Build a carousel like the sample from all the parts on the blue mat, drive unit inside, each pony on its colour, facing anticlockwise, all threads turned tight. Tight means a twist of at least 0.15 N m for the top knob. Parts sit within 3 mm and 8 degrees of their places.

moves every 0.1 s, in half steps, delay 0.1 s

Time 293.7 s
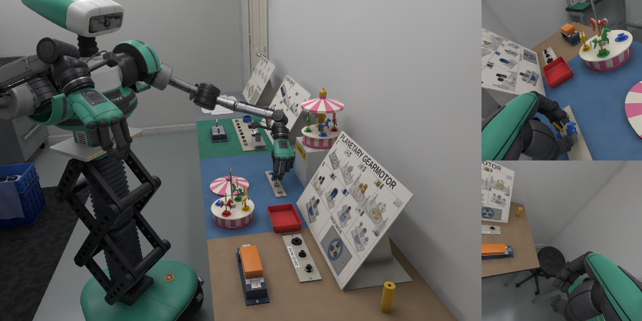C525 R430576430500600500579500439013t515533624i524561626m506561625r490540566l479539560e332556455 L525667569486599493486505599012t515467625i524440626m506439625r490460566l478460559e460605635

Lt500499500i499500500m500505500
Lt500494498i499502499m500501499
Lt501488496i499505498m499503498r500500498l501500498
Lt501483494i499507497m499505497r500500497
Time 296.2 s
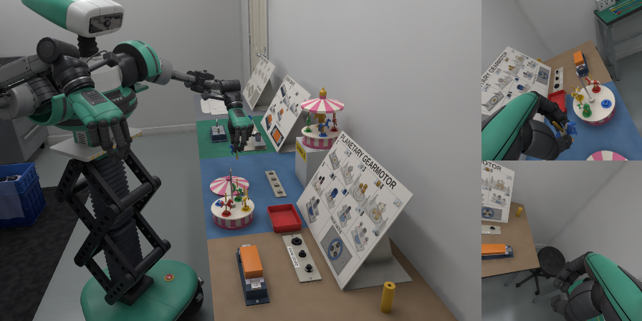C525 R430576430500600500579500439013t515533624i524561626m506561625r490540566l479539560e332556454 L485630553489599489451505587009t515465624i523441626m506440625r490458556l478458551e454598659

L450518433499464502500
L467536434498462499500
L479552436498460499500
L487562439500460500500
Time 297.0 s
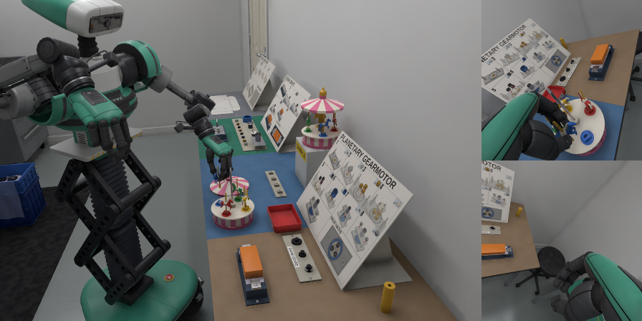C525 R430576430500600500579500439013t515533624i524561626m506561625r490540566l479539560e332556454 L473647527496599484414504551009t515465624i523441626m506440625r490458556l478458551e452617631

L500516487
hold
L499500502
L499500502501500498500
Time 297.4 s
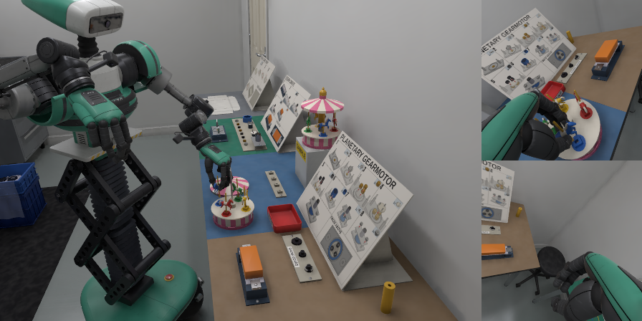C525 R430576430500600500579500439013t515533624i524561626m506561625r490540566l479539560e332556454 L473651524497599484411505545009t515465624i523441626m506440625r490458556l478458551e451618629

hold
hold
hold
L500502500497498501500
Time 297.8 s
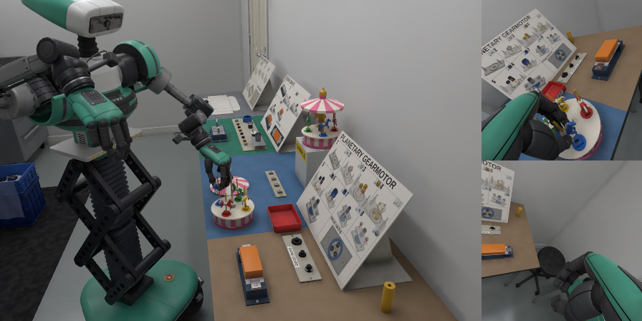C525 R430576430500600500579500439013t515533624i524561626m506561625r490540566l479539560e332556454 L473651524498599484411505545009t515465624i523441626m506440625r490458556l478458551e451618629

L500502500497496501500
L500502500
L500502500498496499500
L500504500498496499500
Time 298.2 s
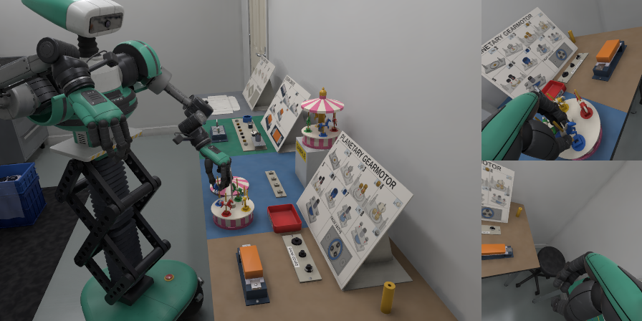C525 R430576430500600500579500439013t515533624i524561626m506561625r490540566l479539560e332556454 L473652524498598483410506542009t515465624i523441626m506440625r490458556l478458551e451619629

L500502500497496501500
L500502500497496501500
L500502500
L498504499498496499500
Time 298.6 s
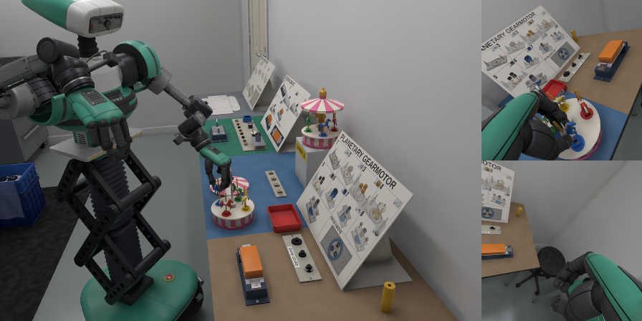C525 R430576430500600500579500439013t515533624i524561626m506561625r490540566l479539560e332556454 L473652524498598481409506541009t515465624i523441626m506440625r490458556l478458551e450619629

hold
L500504500497496501500
hold
L500502500498496499500
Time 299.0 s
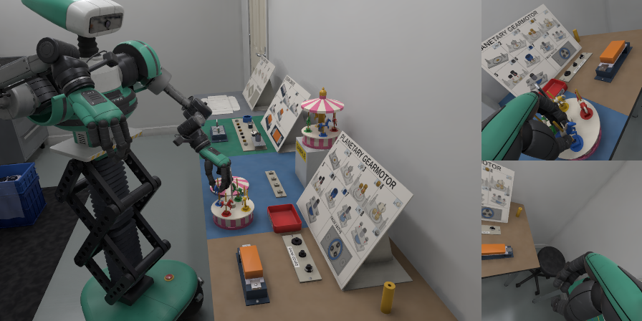C525 R430576430500600500579500439013t515533624i524561626m506561625r490540566l479539560e332556454 L473653524498598480408506538009t515465624i523441626m506440625r490458556l478458551e449620629

L500502500498496499500
hold
L500504500500496500500
L500508500500498500500
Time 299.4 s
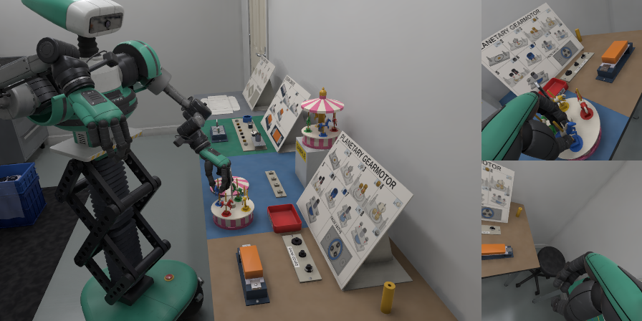C525 R430576430500600500579500439013t515533624i524561626m506561625r490540566l479539560e332556454 L473653524498598479407506536009t515465624i523441626m506440625r490458556l478458551e449621628

L500512500
L500512500
L499512502
L500512500
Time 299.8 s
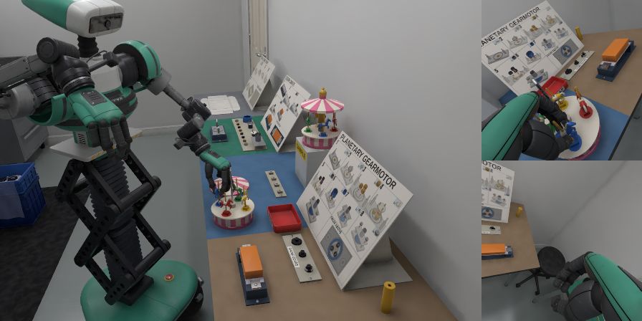C525 R430576430500600500579500439013t515533624i524561626m506561625r490540566l479539560e332556454 L473656524498598479407506536009t515465624i523441626m506440625r490458556l478458551e448621629

L500508500
hold
hold
hold
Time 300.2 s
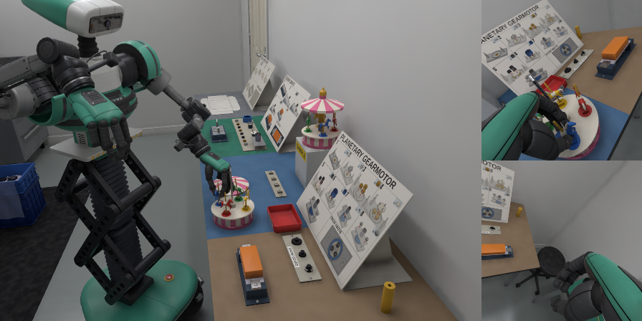C525 R430576430500600500579500439013t515533624i524561626m506561625r490540566l479539560e332556454 L473657524498598479407506536009t515465624i523441626m506440625r490458556l478458551e448622629

Lt500493498i500504499m500504499
L500500500t499500500i500501500m500501500
Lt500501500i500499500m500499500
Lt500501500i499498500m500498500
Lt500501500i500497500m500497500
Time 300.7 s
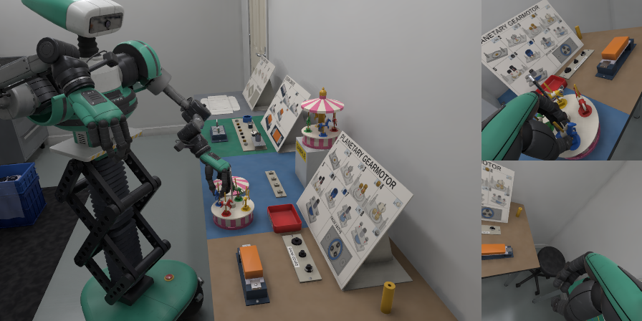C525 R430576430500600500579500439013t515533624i524561626m506561625r490540566l479539560e332556454 L473657524498598479407506536012t515467625i524440626m506439625r490458556l478458551e448622629

Lt500502500i500497500m500497500
Lt500505500i500496500m500497500r500500503l500501503
Lr500501504
Lr500502507l501502506
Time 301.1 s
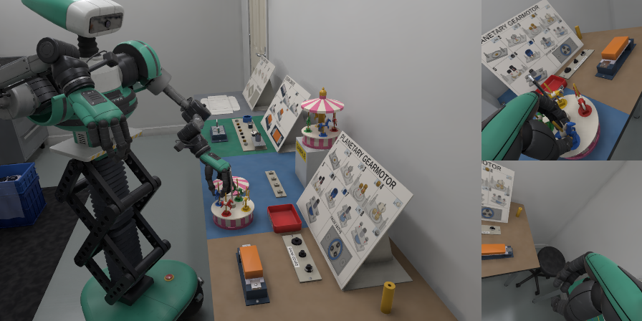C525 R430576430500600500579500439013t515533624i524561626m506561625r490540566l479539560e332556454 L473657524498598479407506536019t515470625i523436626m507436625r490458558l478459552e448622629

Lt500501500l500501503
Lr500500504
Lr500500502l500500502
Lr500500502
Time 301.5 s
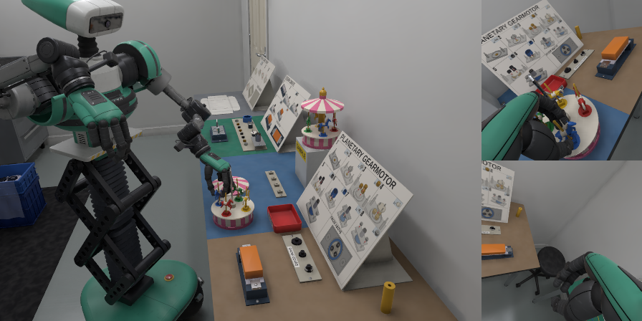C525 R430576430500600500579500439013t515533624i524561626m506561625r490540566l479539560e332556454 L473657524498598479407506536022t514472625i523435626m507435625r490460564l478461557e448622629

Lr500500502
Ll501500502
R508512496501504498500t500494500i500505500m500506500 L500486500r500500501
R523532489503510497500t500488500i500511500m500511500 L499464502
R537560483506518496500t500487500i500512500m500512500 L501438504i500501500
R545584479507526492500e523500495 L500420513500502500500e522476503
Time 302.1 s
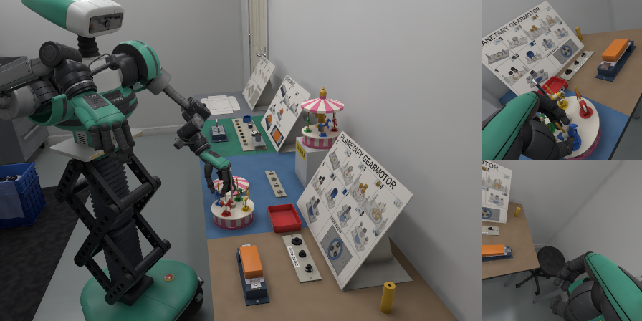C525 R433580428501600502576500435028t515525624i524568626m506569625r490540566l479539560e334556454 L473652524499598479407506536022t514472625i523435626m507435625r490460566l479461559e449620628

R547602480506532489500 L505418535502506501500
R544606481506534487500 L513432568506512500500
R543608485506534487500 L527440589508516501500
R545606485504534487500 L542438590506516500500
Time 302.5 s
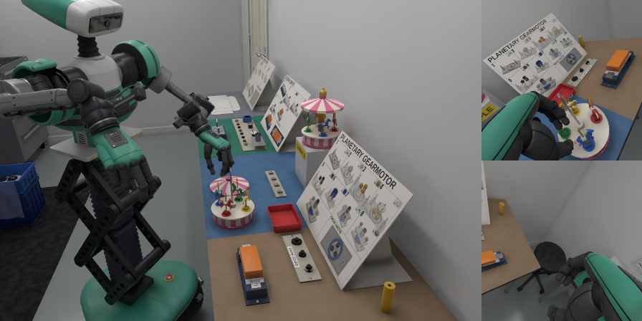C525 R443601424509599506560500420040t515519624i524574626m506574625r490540566l479539560e341558453 L475637533498598481409506541021t514472625i523436626m507435625r490460566l479461559e453614638

R545606483504536487500 L552434585507516498500
R545608483507536485500 L555434581507516498500e512440573
R544606481507536485500e563518502 L556432580506516500500e508436570
R540604480504536487500e566522505 L556432580506516500500
